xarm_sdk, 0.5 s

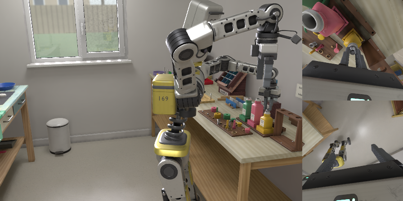R 302 -354 1331, 0 0 -100, 0 -100 0, 110. L 490 359 1010, 0 0 -100, 83 -55 0, 18. Base. Camera 105 -1325 1534, -18 94 -28, 98 18 -1
right.set_servo_cartesian([301.8, -353.8, 1330.7, -180.0, 0.0, -0.1])
right.set_gripper_position(850)
left.set_servo_cartesian([489.6, 358.8, 1010.4, -180.0, 0.0, 56.6])
left.set_gripper_position(142)
base.move(0.0, 0.0, 0.0)

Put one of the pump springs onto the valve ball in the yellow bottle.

right.set_servo_cartesian([301.8, -353.7, 1330.7, -180.0, 0.0, -0.1])
left.set_servo_cartesian([489.7, 359.6, 1001.6, -180.1, 0.0, 56.7])
left.set_gripper_position(120)
